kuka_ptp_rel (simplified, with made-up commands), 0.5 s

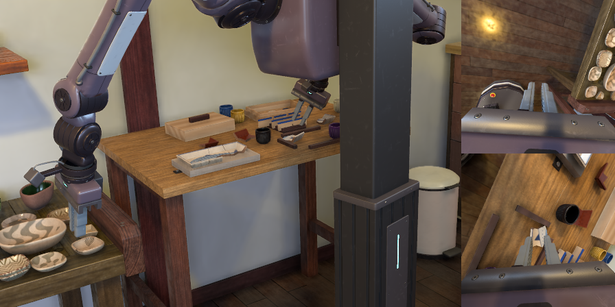R joints -7 61 -8 95 -50 -18 -32, 472 -397 82, 43 16 -89, 82 34 46, 20. L joints 50 123 -106 113 -22 6 162, 186 561 132, 26 0 -97, 96 -11 26, 11. Torso joints 842. Base. Camera -893 1094 653, 71 -62 -32, -67 -74 -6

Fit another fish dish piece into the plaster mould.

R: PTP_REL {A1 -6.34, A2 -3.71, A3 2.63, A4 0.28, A5 9.18, A6 -4.43, A7 2.82}
L: PTP_REL {A1 0.03, A2 -0.17, A3 -0.15, A4 -0.10, A5 0.12, A6 -0.07, A7 0.00}
SET_torso({t1 1.0})
